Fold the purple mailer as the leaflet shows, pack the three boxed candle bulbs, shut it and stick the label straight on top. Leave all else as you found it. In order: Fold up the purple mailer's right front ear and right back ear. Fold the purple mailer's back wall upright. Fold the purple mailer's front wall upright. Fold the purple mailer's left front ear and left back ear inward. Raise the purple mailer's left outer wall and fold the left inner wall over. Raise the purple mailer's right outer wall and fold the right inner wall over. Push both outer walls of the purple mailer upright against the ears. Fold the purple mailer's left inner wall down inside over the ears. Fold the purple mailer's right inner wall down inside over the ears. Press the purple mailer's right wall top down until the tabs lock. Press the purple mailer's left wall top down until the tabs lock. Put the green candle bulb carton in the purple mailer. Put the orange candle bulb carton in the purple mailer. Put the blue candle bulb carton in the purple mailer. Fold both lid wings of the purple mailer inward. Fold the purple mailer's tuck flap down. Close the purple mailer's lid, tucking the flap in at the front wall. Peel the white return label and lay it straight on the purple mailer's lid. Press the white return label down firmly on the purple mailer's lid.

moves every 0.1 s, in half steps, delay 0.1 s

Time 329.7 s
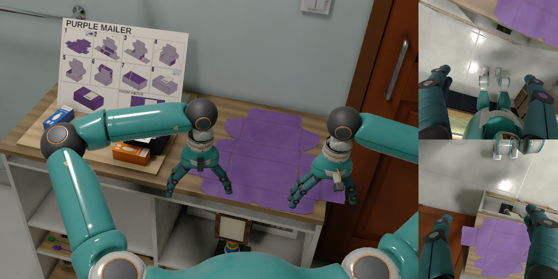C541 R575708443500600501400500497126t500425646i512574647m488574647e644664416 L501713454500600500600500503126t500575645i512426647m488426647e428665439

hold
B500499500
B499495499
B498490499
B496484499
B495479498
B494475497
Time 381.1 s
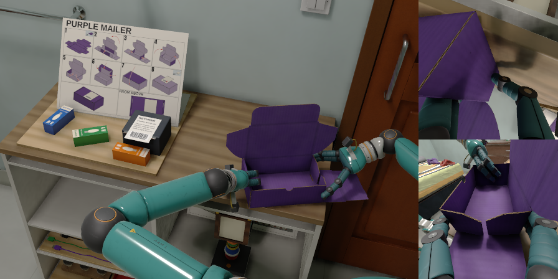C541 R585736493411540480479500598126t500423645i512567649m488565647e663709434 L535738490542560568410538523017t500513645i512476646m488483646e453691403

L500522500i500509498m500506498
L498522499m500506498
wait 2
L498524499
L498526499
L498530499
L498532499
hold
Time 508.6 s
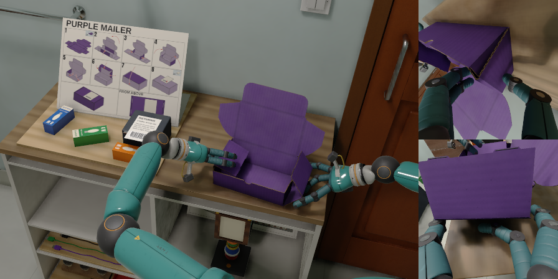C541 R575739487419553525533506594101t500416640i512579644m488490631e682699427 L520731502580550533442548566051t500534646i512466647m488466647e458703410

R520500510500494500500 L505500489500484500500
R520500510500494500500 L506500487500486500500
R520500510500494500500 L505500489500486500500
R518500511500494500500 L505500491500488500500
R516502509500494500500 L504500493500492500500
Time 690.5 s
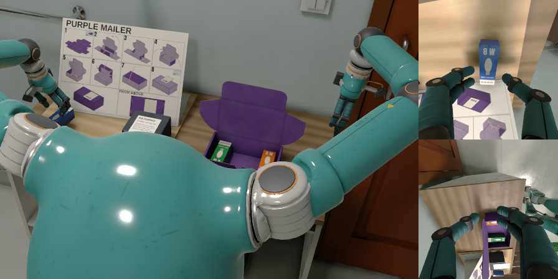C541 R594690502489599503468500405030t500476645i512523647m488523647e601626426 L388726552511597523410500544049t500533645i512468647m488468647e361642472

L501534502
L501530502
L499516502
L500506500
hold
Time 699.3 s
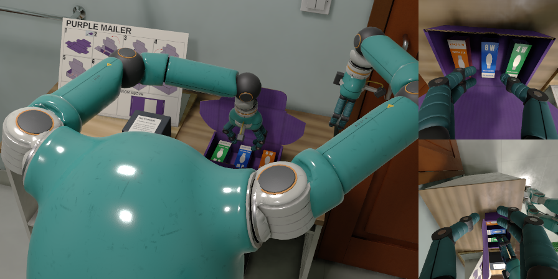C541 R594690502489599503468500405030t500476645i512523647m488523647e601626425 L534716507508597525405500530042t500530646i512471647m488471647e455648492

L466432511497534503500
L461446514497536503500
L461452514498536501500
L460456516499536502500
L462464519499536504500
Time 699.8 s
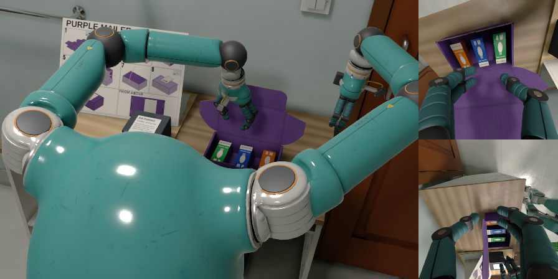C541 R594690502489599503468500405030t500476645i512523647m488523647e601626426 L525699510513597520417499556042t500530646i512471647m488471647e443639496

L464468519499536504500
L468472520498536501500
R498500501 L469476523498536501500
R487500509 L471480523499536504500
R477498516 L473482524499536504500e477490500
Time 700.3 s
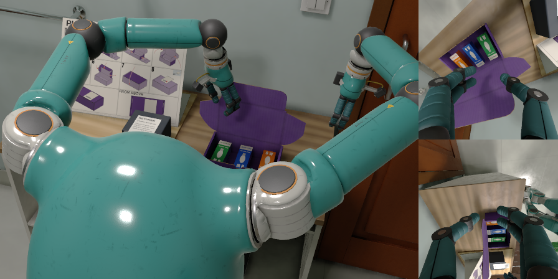C541 R594690502489599503468500405030t500476645i512523647m488523647e601626426 L516690515517598514441499581042t500530646i512471647m488471647e432636498

R473498522 L477486525499536504500e483492502
R473498522 L478488527499536504500e487496501
R472502519 L483496524499536504500
R471496521 L484494527499536502500
R471502521 L486502527499536504500
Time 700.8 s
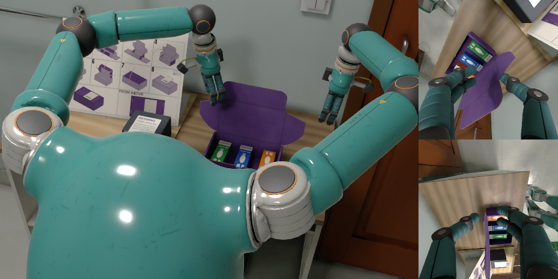C541 R587690507489599503468500405030t500476645i512523647m488523647e598626431 L510687521517598507471498596042t500530646i512471647m488471647e427635498

R471504521 L488506528499536504500
R472504519 L493508527499536504500
R472506517 L493510527499536504500
R473508515 L495514528499536504500
R469510514 L495516526499536504500
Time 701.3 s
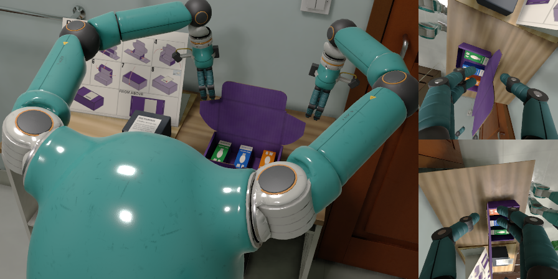C541 R579691512489599503468499405030t500476645i512523647m488523647e593627436 L507688528515599501504499600042t500530646i512471647m488471647e430637498

R469510514e483498516 L499518520499536504500
R472508513 L500516516499532504500
R483504508 L499510510499520502500
R493504502
L500500500502502501500
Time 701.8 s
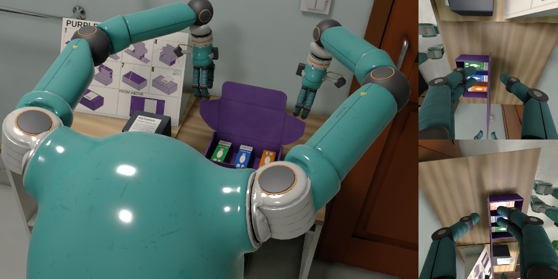C541 R572693516489599503468499405030t500476645i512523647m488523647e590627440 L506692534511599495532501595042t500530646i512471647m488471647e435640498

hold
hold
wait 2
R502498499
hold
hold
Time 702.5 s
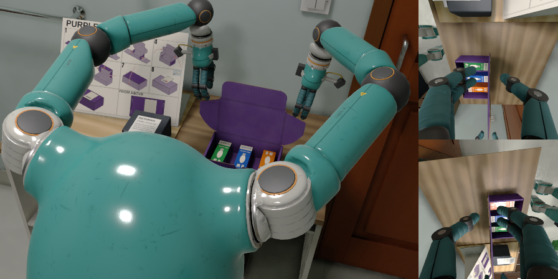C541 R572693515489599503468500405030t500476645i512523647m488523647e590627440 L506692534511599496533500594042t500530646i512471647m488471647e435640498

hold
R498516499500498500500t500504500i500495500m500495500 L501516502500498500500t500495500i500504500m500505500
R496532499t500505500i500494500m500494500 L501532502t500488500i500512500m500512500
R494542498 L501542502500498500500t500492498i500506499m500506499
R496538501500498500500t500503499i500497499m500497499 L501538504500498500500t500497500i500503500m500503500
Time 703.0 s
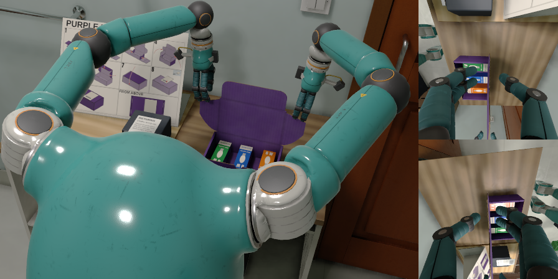C541 R572696515489599503469499405024t500478645i512520647m488520647e590629440 L506696534511599496532500595035t500526646i512474647m488475647e435642498

R496538499t500511496i500491497m500491497 L499538502498496499500t500498500i500502500m500502500e502514501
R496536499t500503499i500497499m500497499 L499536502t500487496i500510497m500510497e502512501
R496522499t500507498i500493498m500493498 L501522502500498500500t500498500i500503500m500503500
R498508499t500496502i500504501m500504501 Lt500494499i500505499m500505499
Rt500496502 L500500500t500487495i500511497m500511497
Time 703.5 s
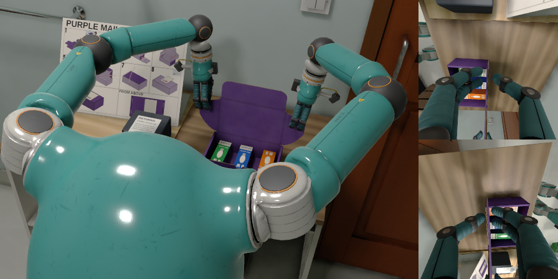C541 R571705515489599503470499405010t500486643i512513645m488513645e590633441 L506705535511599495530501595013t500514643i512484645m488484645e436646498

Lt500498500i500502500m500502500
Rt500502501i500497501m500498501 Lt500501502i500500501m500501501
Ri500496501 Lt500503504i500500503m500500503
Rt500504500
Rt500505500i500495500m500495500 Lt500497501i500504501m500504501
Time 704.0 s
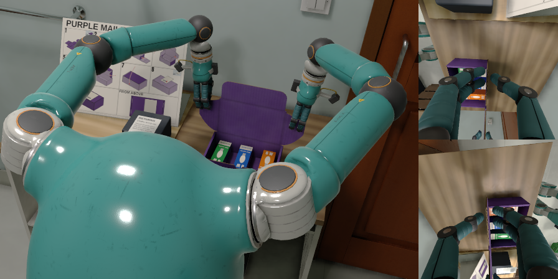C541 R571705515489599503470499405012t500485645i512514647m488514647e590633441 L506705535511599496530501595009t500513645i512486646m488487646e436646498

Rt500505500i500494500m500495500 Lt500495500i500506500m500506500
Ri500494500m500495500 Lt500495500i500506500m500506500
Rt500505500i500494500m500495500 Lt500495500i500506500m500506500
Rt500505500m500495500 Lt500498498i500502498m500503498
Rt500502499i500498498m500499499 Lt500495497i500503497m500504497
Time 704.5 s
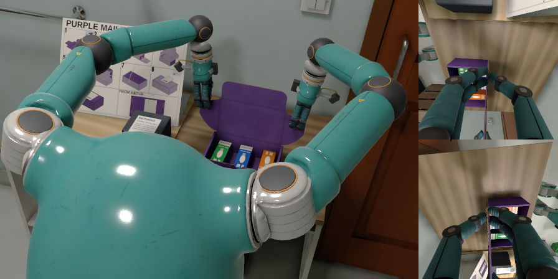C541 R571705515489599503470499405001t500490646i512508647m488508647e590633441 L506704535511599496530501595000t500508646i512492648m488492648e436646498

Rt500505497i500495497m500497498
Lt500493498i500505499m500506498
Rt500506498i500494498m500496499 Li500505499
Rm500496499
hold
R500500500500502500500 L500500500500498500500
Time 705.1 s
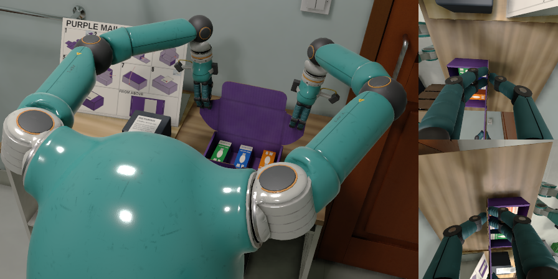C541 R571705515489599503470499405000t500491646i512507647m488507646e590633441 L506704535511599496530501595000t500508646i512493647m488492647e436646498

R499500498500514500500 L499500496500486500500
R498500493500528500500 L498500493502472501500
R496500491500534500500e507484489 L498502491502464501500
R496500491502536499500 L498502491500462500500
R494502492502536499500 L499502489501462498500
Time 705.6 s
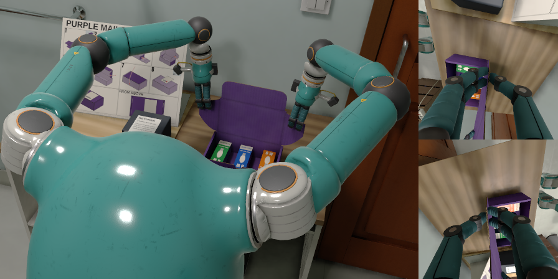C541 R570705514489599505455499411000t500491646i512506647m488507647e591632440 L506705533512599498513500599000t500508646i512493647m488492647e434646498

R494502490502536501500 L501502490502464499500
R492502490502538501500 L501502488502464501500
R492502490502538501500 L501502488502464501500
R491502489502536501500 L502504486502464499500e489492501
R491504489502536499500t500506497i500497499m500495498e502482492 L504504487503464497500
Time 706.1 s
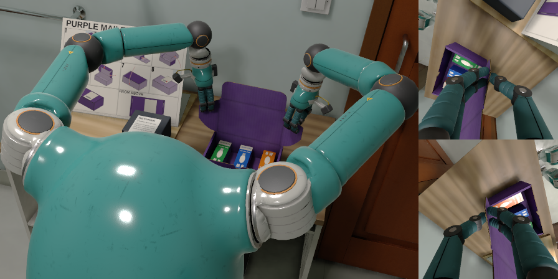C541 R569705512492599511427501431000t500491646i512505647m488508647e594629436 L506705530512599504479498598000t500508646i512494647m488491648e430645499

R488504491502536499500e500480494 L504504485503462497500t500493497i500502499m500508497
R488504491504536501500 L504504485502462499500
R488504491504536501500 L506504485502464499500
R488504491504536499500 L508504486505464497500
R486504490506536500500 L508506486505464495500
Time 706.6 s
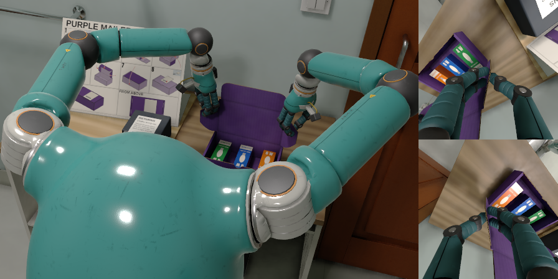C541 R566706509496599516409503459000t500491645i512506647m488507647e595625434 L507705526512599511448497585000t500508646i512494647m488491648e428644499

R486506492506536502500 L508506486505464495500
R486506492508536502500e496486499 L508506486505464495500
R485506494508536500500e494484500 L510506486505464495500
R483506493510534501500e494488500 L511506484506464493500
R481508495512534501500e493490502 L513508483508466492500
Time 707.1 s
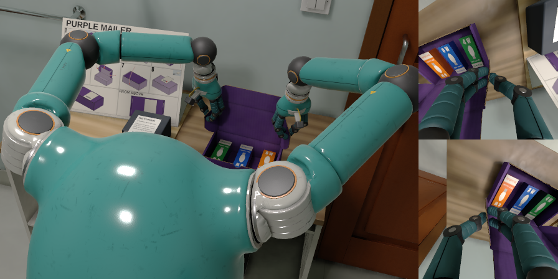C541 R562707506502597522400504492000t500491645i512506647m488507646e594621433 L508706522511597520423496563000t500508646i512493647m488492647e428644499

R477510492515532500500 L514510481513468491500
R476514489519528499500 L514514479517472490500
R479516486526520497500 L511514476524478488500
R482520483531514494500i500495498m500498499 L505518474528486487500i500506498m500505498e504502499
R485524479533508493500 L501524475532492488500
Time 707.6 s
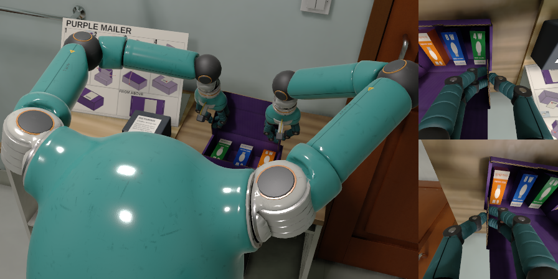C541 R557709504510593537402503519000t500491645i512507647m488505646e593619433 L511708517513592536408497539000t500508646i512491647m488494647e430644499

R489526478536504491500 L496524476534496489500
R491530479536500491500m500499500 L494528476534498489500m500503499
R493530479536498489500 L494528478534500489500
R497530481536500489500e508560510 L493528481536502489500
R497530482534500491500 L492528483534500491500
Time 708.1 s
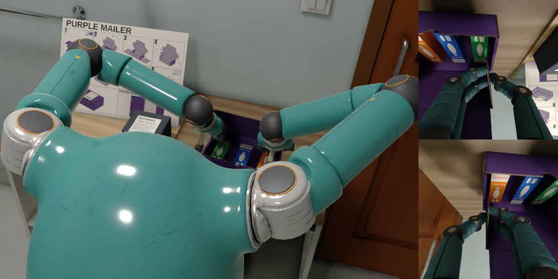C541 R554715498519576563403504524000t500491645i512507647m488505646e597628432 L510715511520575563406496534000t500508646i512491648m488495647e431650499

R496520491522498494500 L497516489520500495500
hold
hold
L500502500500500500500
hold
